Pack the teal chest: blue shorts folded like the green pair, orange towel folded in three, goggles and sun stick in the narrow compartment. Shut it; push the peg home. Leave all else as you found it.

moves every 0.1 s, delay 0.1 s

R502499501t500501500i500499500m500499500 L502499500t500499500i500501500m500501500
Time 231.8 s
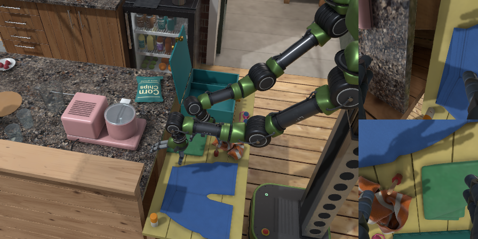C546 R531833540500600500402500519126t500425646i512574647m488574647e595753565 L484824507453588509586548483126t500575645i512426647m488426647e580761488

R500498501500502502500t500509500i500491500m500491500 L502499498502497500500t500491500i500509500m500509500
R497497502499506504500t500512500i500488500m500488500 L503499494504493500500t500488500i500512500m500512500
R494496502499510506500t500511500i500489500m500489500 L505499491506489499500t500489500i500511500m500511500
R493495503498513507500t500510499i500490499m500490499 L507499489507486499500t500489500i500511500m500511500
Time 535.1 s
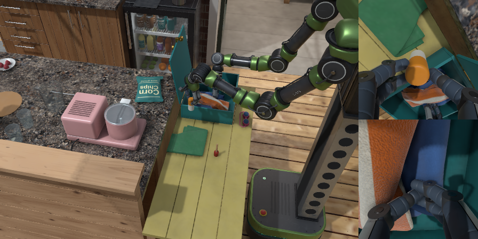C546 R552856647500600500516500599000t500501643i512498646m488500645e632778631 L514813593500600500440500580024t500521645i512479646m488481646e599770535

R502499505
hold
R501499501
hold
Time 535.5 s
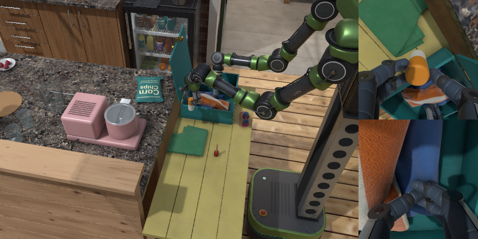C546 R553856649500600500516500599000t500501643i512498646m488499645e632778632 L514813593500600500440500580024t500521645i512479646m488481646e599770535

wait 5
R501492499500501502500t500517489i500486491m500486492
R500484499501501504500t500495499i500507499m500506499
R499477500501500506500t500475503i500525502m500529502
R498475500501500507500t500463503i500537501m500535501
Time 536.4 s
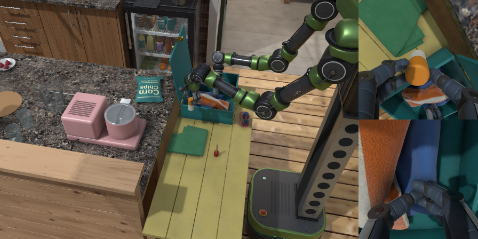C546 R552854649498600500517500599000t500500643i512500646m488501646e634779631 L514814593500600500440500580024t500521645i512479646m488481646e599770535

R495475500502499508500
R493476498502498510500t500479500i500521499m500518499
R488476494503496511500
R485477490504496513500m500504500
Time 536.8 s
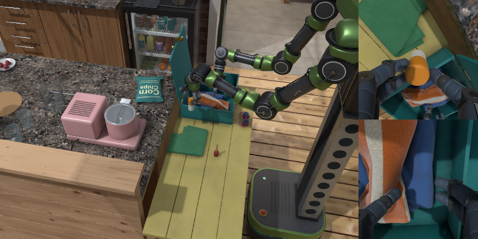C546 R551845649489599502516499599052t500465646i512534647m488534647e638781629 L515813593500600500440500580024t500521645i512479646m488481646e599770535

R481479486504495513500
R479481484504495514500
R478484483504495513500
R478488483504495513500
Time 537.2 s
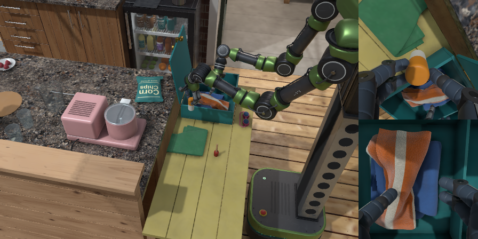C546 R544838645473596506510497599060t500461645i512538646m488538647e641782627 L514813593500600500440500580024t500521645i512479646m488481646e599770535

R478492484505495512500
R478494484505494511500
R479496485505494510500
R479497485505494509500
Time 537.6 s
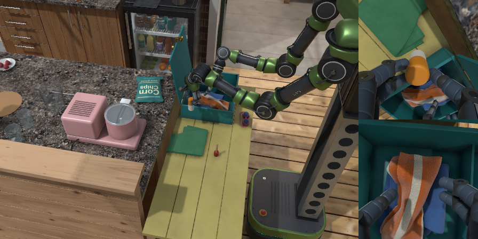C546 R536835640459591509505493600060t500461645i512538646m488538647e641782625 L514813593500600500440500580024t500521645i512479646m488481646e599770535

R481498485504494508500
R483498486504495507500
R489498491503497505500
R495499495
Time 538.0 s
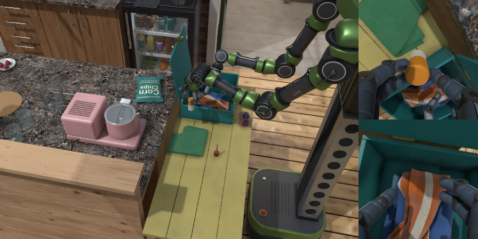C546 R528834635450586510499488599060t500461645i512538646m488538647e640782624 L514813593500600500440500580024t500521645i512479646m488481646e599770535

hold
hold
hold
R501499499497504499500t500499500i500501500m500501500
R500499498495509498500
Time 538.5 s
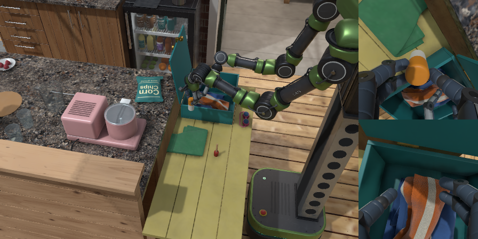C546 R527834634448585511498486599060t500461645i512538646m488538647e639782624 L514813593500600500440500580024t500521645i512479646m488481646e599770535

R500499498493513498500
R500499497493514498500
R500499497492515497500
R500499497491516497500
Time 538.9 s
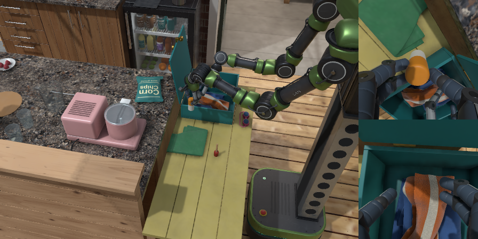C546 R526834633452587511510493599061t500460645i512538646m488538647e640782623 L514813593500600500440500580024t500521645i512479646m488481646e599770535

R499499497491517497500
R500500497491518497500
R500500497491518497500
R500500497490519497500
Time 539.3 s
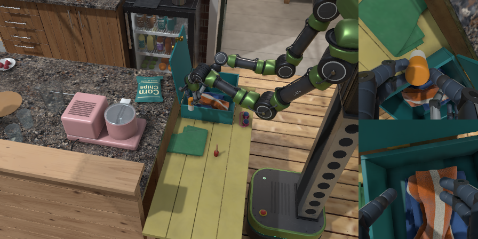C546 R526834633457590511530503595061t500460645i512538646m488539647e640782623 L514813593500600500440500580024t500521645i512479646m488481646e599770535

R499500497490519497500
R499500497490519496500
R499500497490520496500
R499500497490520496500
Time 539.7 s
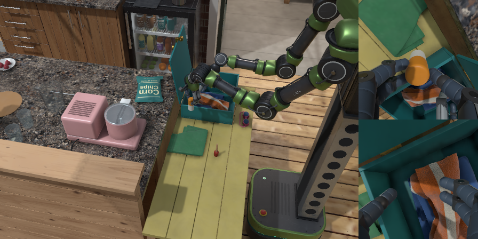C546 R526835632464593509551512585061t500460645i512538646m488539647e640782623 L514813593500600500440500580024t500521645i512479646m488481646e599770535

R499501497491521496500
R499502497492521496500
R499503496492521496500
R499505496493521496500
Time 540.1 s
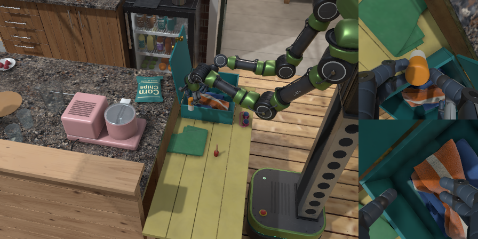C546 R525835631471595506571517568061t500460645i512538646m488539647e639782622 L514813593500600500440500580024t500521645i512479646m488481646e599770535

R499507496494521496500
R499508497494521496500
R499509497494521496500
R499510498494520496500
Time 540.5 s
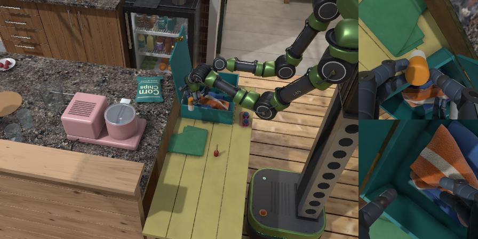C546 R525838630477597505587518546061t500460645i512538646m488539647e638782621 L514813593500600500440500580024t500521645i512479646m488481646e599770535

R499511498495517497500
R499512499497512498500 Li500510497
R499514499498508498500
R499516499499505499500
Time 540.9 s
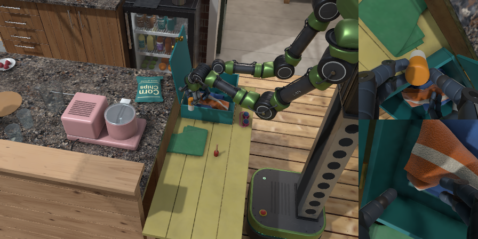C546 R524842629483598503595516526061t500460645i512538646m488539647e637781621 L514813593500600500440500580024t500521645i512479646m488481646e599770535

R499518499
R499520499500502500500
R499519499500502499500
R499518500500502499500
